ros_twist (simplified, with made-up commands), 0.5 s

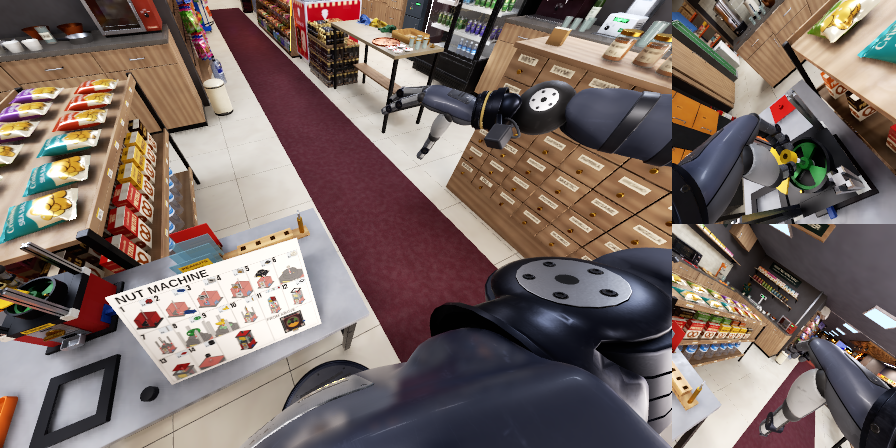R 459 -371 476, 52 24 -82, 75 34 57, 96, tips 15 -15 122, 21 108 123, 4 108 124, -13 109 121, -28 107 101. L 650 568 239, 0 0 -100, -5 -100 0, 14, tips 16 -31 124, 24 -59 125, 7 -60 125, -10 -43 56, -22 -42 51. Base. Head -27 52. Camera 117 -33 737, 55 -28 -79, -45 -89 0

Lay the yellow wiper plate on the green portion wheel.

right_twist: {linear: {x: 0.000, y: 0.000, z: 0.000}, angular: {x: 0.00, y: 0.00, z: 0.00}}
right_gripper: {position: 0.096}
right_thumb: {thumb_x: 0.000, thumb_y: 0.000, thumb_z: 0.000}
right_index: {index_x: 0.000, index_y: 0.000, index_z: 0.000}
right_middle: {middle_x: 0.000, middle_y: 0.000, middle_z: 0.000}
right_ring: {ring_x: 0.000, ring_y: 0.000, ring_z: 0.000}
right_little: {little_x: 0.000, little_y: 0.000, little_z: 0.000}
left_twist: {linear: {x: 0.001, y: 0.001, z: -0.030}, angular: {x: 0.00, y: 0.00, z: 0.03}}
left_gripper: {position: 0.000}
left_thumb: {thumb_x: 0.000, thumb_y: 0.000, thumb_z: 0.000}
left_index: {index_x: 0.000, index_y: 0.000, index_z: 0.000}
left_middle: {middle_x: 0.000, middle_y: 0.000, middle_z: 0.000}
left_ring: {ring_x: 0.000, ring_y: 0.000, ring_z: 0.000}
left_little: {little_x: 0.000, little_y: 0.000, little_z: 0.000}
cmd_vel: {linear: {x: 0.000, y: 0.000}, angular: {z: 0.000}}
head: {pan: 0.00, tilt: 0.00}
